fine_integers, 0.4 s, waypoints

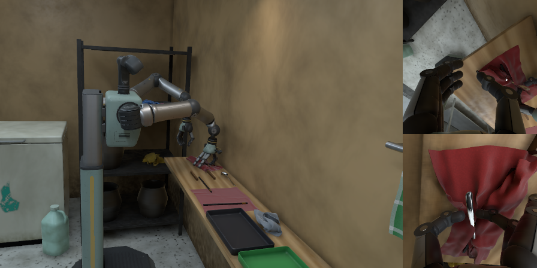R 587 57 1, -9 0 -100, -90 -43 8, 17, tips 0 -18 128, 23 102 130, 0 17 130, -23 103 129. L 483 255 96, 0 -1 -100, 78 -63 1, 26, tips 0 22 145, 23 -21 147, 0 -21 147, -23 -21 146. Base. Camera -91 -1903 691, 29 93 -23, 96 -29 6
58709,5702,143,26091,-16523,-1169,1682,0,-1768,12789,2303,10210,12956,0,1684,13023,-2303,10305,12878,48272,25529,9558,28275,13509,-8,2577,0,2243,14504,2303,-2111,14658,0,-2103,14671,-2303,-2122,14638,0,0,0

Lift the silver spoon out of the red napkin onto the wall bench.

58685,5693,19,26075,-16524,-1177,220,0,-1243,12588,2303,9652,13415,0,625,12510,-2303,9695,13488,48300,25522,9545,28276,13512,-12,2581,0,2234,14496,2303,-2143,14653,0,-2116,14665,-2303,-2134,14633,5,1,0
